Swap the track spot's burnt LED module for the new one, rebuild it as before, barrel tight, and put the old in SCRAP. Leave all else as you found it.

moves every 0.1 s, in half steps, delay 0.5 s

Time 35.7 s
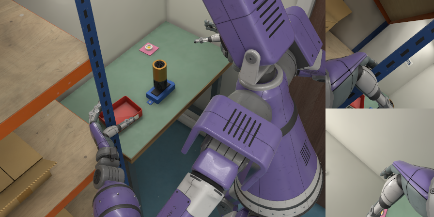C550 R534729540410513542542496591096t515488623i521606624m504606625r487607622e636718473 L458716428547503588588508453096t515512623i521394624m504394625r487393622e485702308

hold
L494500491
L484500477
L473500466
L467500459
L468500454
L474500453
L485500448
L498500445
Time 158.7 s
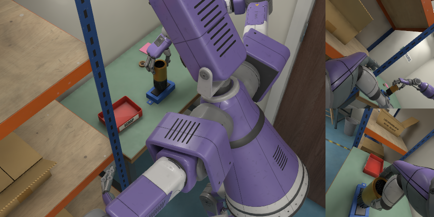C550 R491753515501600501411501454050t515514625i524579625m506579625r490543556e581688528 L470734380547503588588508453096t515512623i521394624m504394625r487393622e466667310

R500502500500594500500
R498502500502598500500
R498502500502606500500e400486521
R498500500502602500500
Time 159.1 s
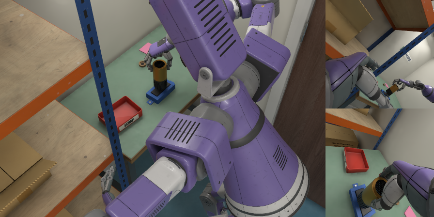C550 R491753515501600500400501508050t514514624i524579625m506579625r490543556e587689526 L470734380547503588588508453096t515512623i521394624m504394625r487393622e466667310

R498500500502584500500t505532493
R498500500502564500500
R500500500501556498500e432494499
R500500500500556498500
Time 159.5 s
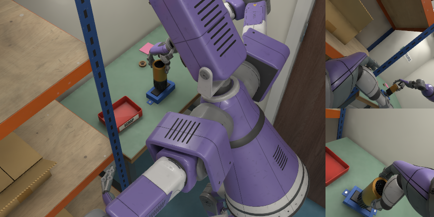C550 R491753515500600499427501568050t514514624i524579625m506579625r490543556e579688528 L470734380547503588588508453096t515512623i521394624m504394625r487393622e466667310

R498500500500552498500
R500500500501548498500
R500500500501544498500
R500500500500540498500e466500494
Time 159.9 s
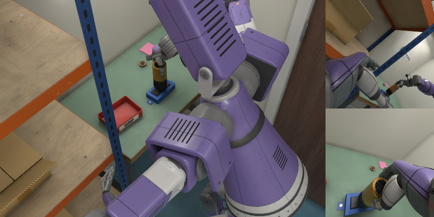C550 R491753515499600500475500597050t515514625i524579625m506579625r490543556e561687530 L470734380547503588588508453096t515512623i521394624m504394625r487393622e466667310

R500500502500536500500
R500500502502530500500t509532492
hold
hold
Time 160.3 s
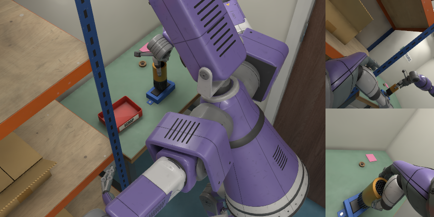C550 R491753515500600500511500599050t513514624i524579625m506579625r490543556e550687530 L470734380547503588588508453096t515512623i521394624m504394625r487393622e466667310

R502500500t512532492m499483495
hold
Rt507518498i498492499m499490498
Rt498502500i500499500m500499500
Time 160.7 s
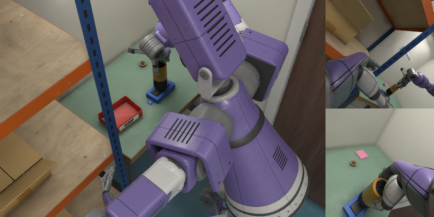C550 R490753515500600500533500595050t511514624i525578625m507579626r490543556e544687529 L470734380547503588588508453096t515512623i521394624m504394625r487393622e466667310

Rt497499500i500501500m500501500
Rt498499500i500502500m500502500
Rt499499500i500503500m500502500
Rt499498500i500503500m500502500
Rt501493500i500507500m500507500r500499503
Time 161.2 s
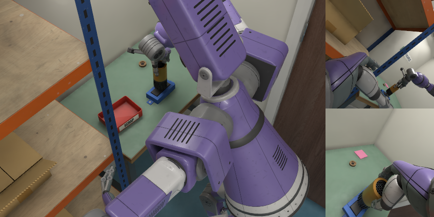C550 R490753515500600500533500595051t513513624i525578625m507580626r490543556e544687529 L470734380547503588588508453096t515512623i521394624m504394625r487393622e466667310

Rt503492500i499509500m499509500r500499505
Rm499506500r500499505
Rt502498500r500499506
Rt501500500r500499505
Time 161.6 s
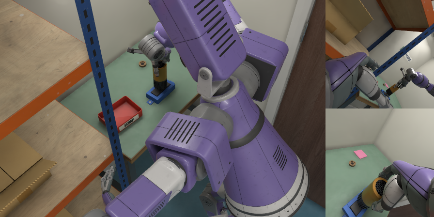C550 R491753515500600500533500594056t511510624i525581625m507582626r490543556e544688529 L470734380547503588588508453096t515512623i521394624m504394625r487393622e466667310

Rt501500500r500499504
hold
Rt501500500
hold
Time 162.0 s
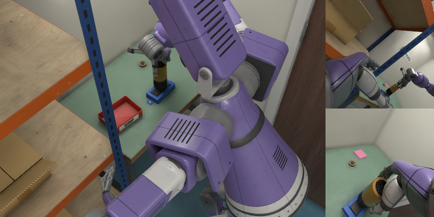C550 R491753515500600500534500594072t514503624i524590625m506590626r490541561e544688529 L470734380547503588588508453096t515512623i521394624m504394625r487393622e466667310

hold
R500486500500494500500t500505500i500495500m500495500
R500470500500486500500
R500450500500474500500t500501500i500499500m500500499e523458502
R499440504500468500500t500508500i500496500m500497499r500500499e532450502
R492446516500464500500t500501500i500499500m500499500r500500501e542464504
R484460533500460500500t500505500i500497500m500497500r500500499e544482503
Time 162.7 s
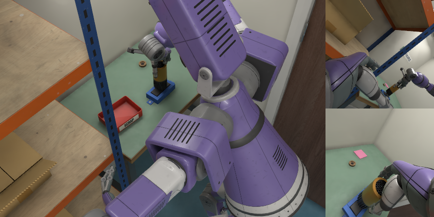C550 R491753515500600500534500594072t515503624i524590625m506590626r490540566e544688529 L470734380547503588588508453096t515512623i521394624m504394625r487393622e466667310

R475474549500460500500t500498500i500501500m500501500r500500501
R475490558500462498500m500501500
R472492561500460500500m500501500
R472500561500460500500
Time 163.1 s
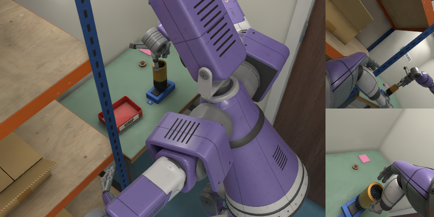C550 R490744515500600500518500598064t515508624i524586625m506587625r490540566e548681529 L470734380547503588588508453096t515512623i521394624m504394625r487393622e466667310

R473510558500460502500
R475522556500460502500
R475534549500460500500
R477544547500462500500
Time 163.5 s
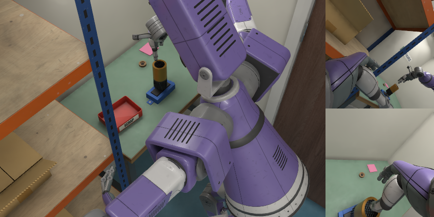C550 R486738525500600500489500599061t515509625i524585625m506585625r490540566e557679530 L470734380547503588588508453096t515512623i521394624m504394625r487393622e466667310

R478558545500460502500
R480566542500460502500
R482572542500460502500
R481572540500462500500
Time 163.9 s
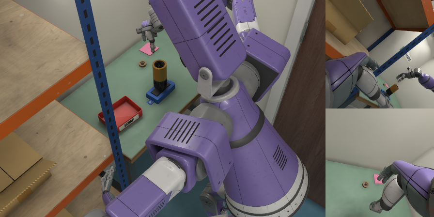C550 R480740538500600500458500591062t515509625i524585625m506586625r490540566e564682530 L470734380547503588588508453096t515512623i521394624m504394625r487393622e466667310

R481574540498462500500
R479572538498462500500e467514500
R482570535500464502500
R484568533500468502500
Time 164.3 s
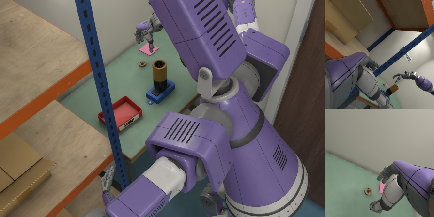C550 R475751546501600500436500577062t515509625i524585625m506586625r490540566e565686530 L470734380547503588588508453096t515512623i521394624m504394625r487393622e466667310

R491560521500480502500
R494544510500492502500
R499524502
R500510500
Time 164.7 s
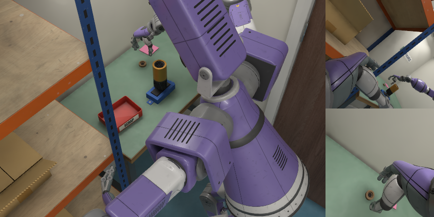C550 R472765555501600499418501557062t515509625i524585625m506586625r490540566e561690531 L470734380547503588588508453096t515512623i521394624m504394625r487393622e466667310

hold
hold
R500514500t500505500i500495500m500495500
R500528500
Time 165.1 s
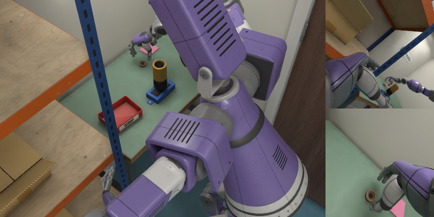C550 R469777560500600500410500543062t515509625i524585625m506586625r490540566e555695530 L470734380547503588588508453096t515512623i521394624m504394625r487393622e466667310

R502534500i500495500m500495500
R502528500t500504500m500498500r500500499
R500524500t501512499i499494500m500495499r500500497
R500520500t500502500i500498500m500499500r500500499
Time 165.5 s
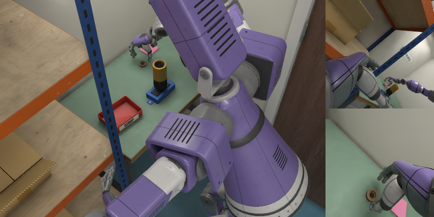C550 R469779560500600500410500543062t515509625i524585625m506586625r490540566e554695530 L470734380547503588588508453096t515512623i521394624m504394625r487393622e466667310

R500512500t500497500i500501500r500500501
R500504500
hold
hold
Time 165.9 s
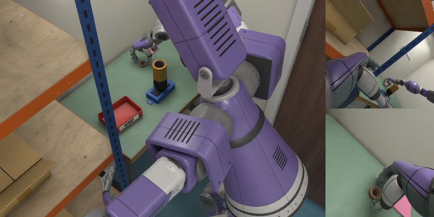C550 R469784560500600500410500543051t515514625i524580625m506580625r490540566e552698530 L470734380547503588588508453096t515512623i521394624m504394625r487393622e466667310

Rt500503500i500497500m500497500
Rt500505500i500495500m500495500
Rt500505500i500495500
Rt500505500i500495500m500495500
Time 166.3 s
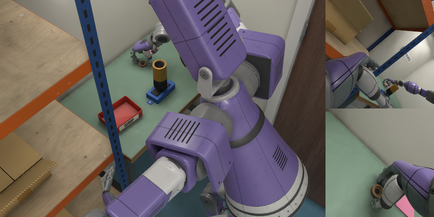C550 R469787560500600500410500543049t515515624i524579625m506579625r490540566e551700529 L470734380547503588588508453096t515512623i521394624m504394625r487393622e466667310

Rt500504500i500495500m500495500
Rt500504500i500495500m500495500
Rt500504500i500495500m500495500
Rt500504500i500495500m500495500
Rt500501500i500499500m501500500
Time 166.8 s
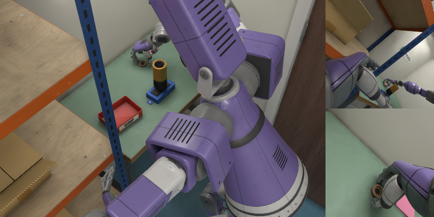C550 R469787559500600500410500543042t515518624i524575625m506575625r490540566e551700529 L470734380547503588588508453096t515512623i521394624m504394625r487393622e466667310

Rt500505499i500498499m500499499r500500499
Rt500510498i499497499m500497499r500500497
Rt501513497i499495498m499495498
R500496500t501511497r500500497
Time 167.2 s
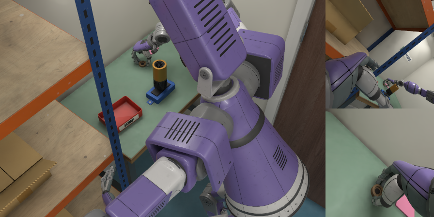C550 R469787560500600500410500543032t515522625i524569626m506569625r490540566e551700529 L470734380547503588588508453096t515512623i521394624m504394625r487393622e466667310

R500480500t501511498i499493499m500493498r500500497
R500460500r500500497e512478505
R499438496500498500500r500500497e518464506
R497424486502494500500
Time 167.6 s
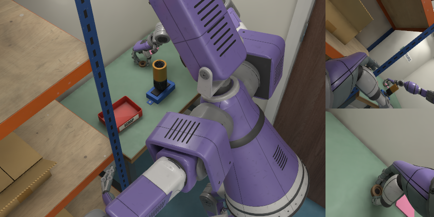C550 R469787560500600500410500543030t515523624i524568625m506569625r490540565e551700529 L470734380547503588588508453096t515512623i521394624m504394625r487393622e466667310

R490428461506486499500t501513497m500495498r500501497
R483448434510478500500
R479466415514472499500
R476472405516468498500t501512497r500501499
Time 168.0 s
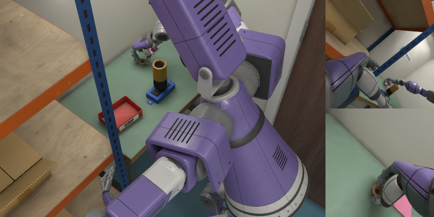C550 R469783560500600500410500543029t515524624i524568625m506568625r490540561e553697530 L470734380547503588588508453096t515512623i521394624m504394625r487393622e466667310

R477478399516466498500e494488500
R477482399515466500500e481488499
R477488399514464499500r500501499
R475492401514466499500
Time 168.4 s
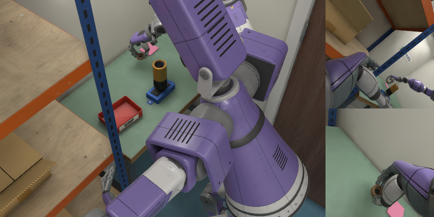C550 R467770552500600504406498535029t515524624i524567626m506567625r490541558e558691530 L470734380547503588588508453096t515512623i521394624m504394625r487393622e466667310

R475494401516466498500
R477500399516466500500
R478506403514466499500
R477510401514464499500e441500488
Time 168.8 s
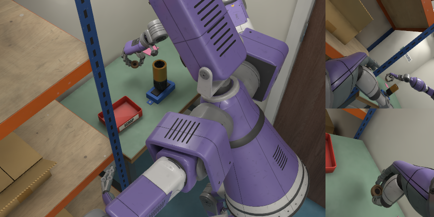C550 R463764532498599516401496511029t515524624i524567626m506568625r490542557e557689530 L470734380547503588588508453096t515512623i521394624m504394625r487393622e466667310

R477510401515464500500e436502483
R477514401516466500500e431504480
R480520410514470499500
R483524426512474499500
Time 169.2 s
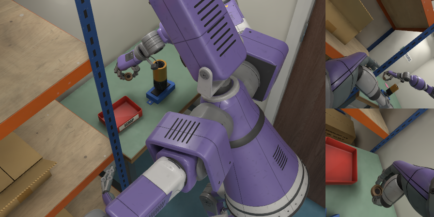C550 R457763512494596527401497486029t515524624i524567626m506568625r490543556e549689530 L470734380547503588588508453096t515512623i521394624m504394625r487393622e466667310

R491526455506484500500
R497530480
R499522496500498500500
R500508498
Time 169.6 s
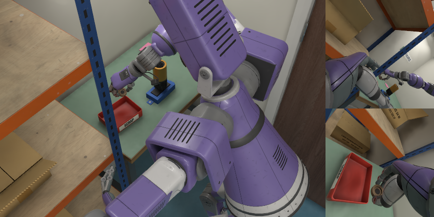C550 R452765492486593535408501462029t515524624i524567626m506568625r490543556e536690526 L470734380547503588588508453096t515512623i521394624m504394625r487393622e466667310

hold
hold
R500518502
R500538502
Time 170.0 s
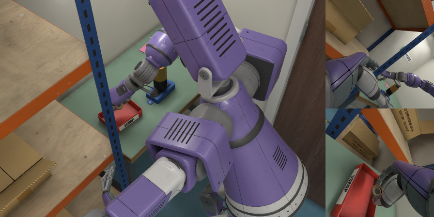C550 R450771481482591538413504451029t515524624i524567626m506568625r490543556e528695523 L470734380547503588588508453096t515512623i521394624m504394625r487393622e466667310

R500550500
R500550500e492530492
R500540500
R500526500
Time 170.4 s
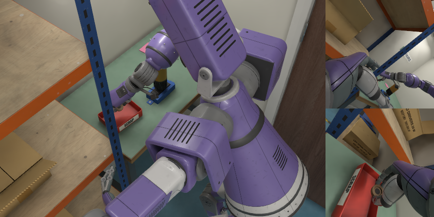C550 R450772481482591538413504450029t515524624i524567626m506568625r490543556e528695523 L470734380547503588588508453096t515512623i521394624m504394625r487393622e466667310

R500512500
hold
hold
Rt501509498i500495498m500496499
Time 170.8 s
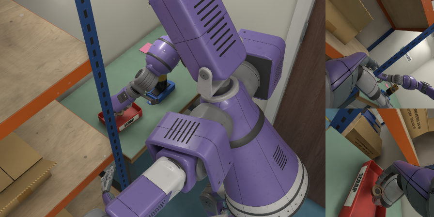C550 R450781481482591538413504450029t515524624i524567626m506568625r490543556e527701522 L470734380547503588588508453096t515512623i521394624m504394625r487393622e466667310

Rt500503500i500498500m500499500
Rt500499500i500501500m500501500
Rt500499500i499502500m500501500
Rt500499500m500502500
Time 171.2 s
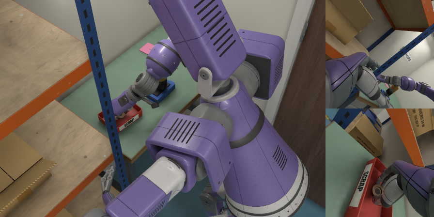C550 R450784481482591538413503450029t515524624i524567626m506568625r490543556e527703521 L470734380547503588588508453096t515512623i521394624m504394625r487393622e466667310

Rt500498500i500502500m500503500
Rt500495500i500507500m500506500r500499502
Rt500494500i500508500m500507500r500499505
Rt500496500r500499505
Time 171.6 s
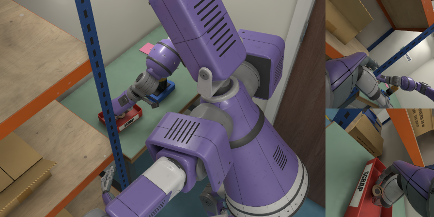C550 R450784481482591538413503450032t515522624i524568626m506569625r490543556e527703521 L470734380547503588588508453096t515512623i521394624m504394625r487393622e466667310

Ri500502500r500499506
Rr500499505
Rr500499504
R500498500
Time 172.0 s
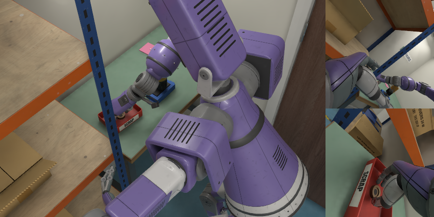C550 R450784481482591538413503450040t515519624i523574626m506574625r490542557e527703521 L470734380547503588588508453096t515512623i521394624m504394625r487393622e466667310

hold
hold
hold
R500482500t500495500i500505500m500506500
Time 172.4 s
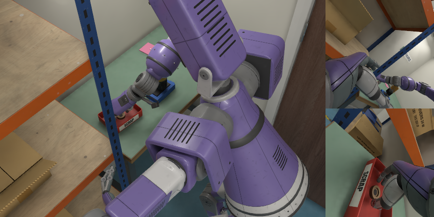C550 R450784481482591538413503450047t515516624i523577626m506577625r490541564e527703521 L470734380547503588588508453096t515512623i521394624m504394625r487393622e466667310

R500462500t500492500i500508500m500508500
R500442500
R504432499
R510424498t500499500e510446508
R519418495e516442508
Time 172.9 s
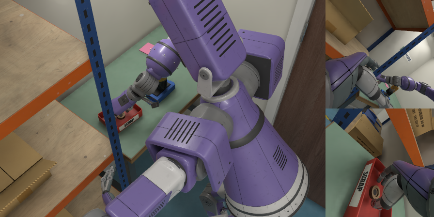C550 R450784481482591538413503450047t515516624i523577626m506577625r490540566e527703521 L470734380547503588588508453096t515512623i521394624m504394625r487393622e466667310

R529414493e525442510
R537408491e531442509
R537410491
R535416491
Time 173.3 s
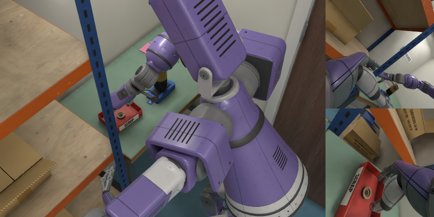C550 R450773481482591538413503450062t515509624i523585626m506585625r490540566e528696523 L470734380547503588588508453096t515512623i521394624m504394625r487393622e466667310

R527438493
R517456496
R508478498
R502492500
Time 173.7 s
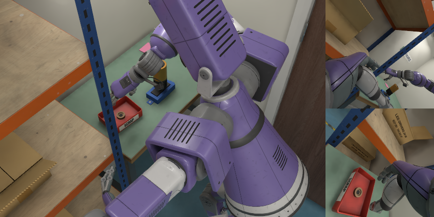C550 R456756479482591538413503450062t515508624i523585626m506585625r490540566e533684525 L470734380547503588588508453096t515512623i521394624m504394625r487393622e466667310

hold
hold
hold
hold
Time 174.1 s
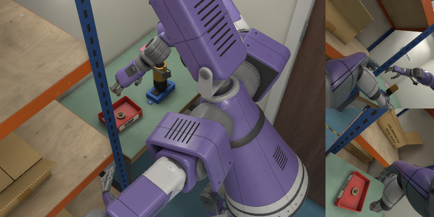C550 R462742478482591538413503450062t515508624i523585626m506585625r490540566e539676526 L470734380547503588588508453096t515512623i521394624m504394625r487393622e466667310

hold
hold
hold
hold
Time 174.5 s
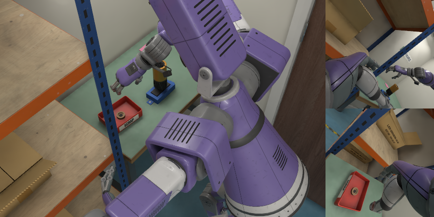C550 R462740478482591538413503450062t515508624i523585626m506585625r490540566e540676526 L470734380547503588588508453096t515512623i521394624m504394625r487393622e466667310

hold
hold
hold
hold
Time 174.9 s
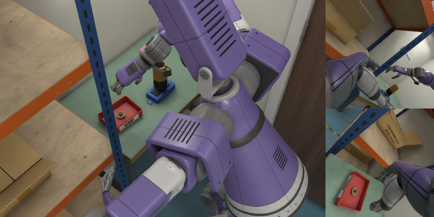C550 R462740478482591538413503450062t515508624i523585626m506585625r490540566e540676526 L470734380547503588588508453096t515512623i521394624m504394625r487393622e466667310

done
